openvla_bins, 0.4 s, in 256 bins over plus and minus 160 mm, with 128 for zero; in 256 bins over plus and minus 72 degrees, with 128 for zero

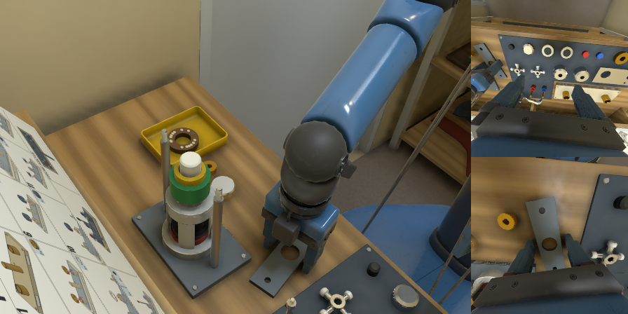R 84 144 815, -6 67 74, 80 48 -37, 60. L 303 140 604, -29 75 59, 54 64 -55, 94. Base. Camera 703, 6 -68 -73

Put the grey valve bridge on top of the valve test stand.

128 128 128 128 128 128 85 128 128 128 128 128 128 255 128 128 128
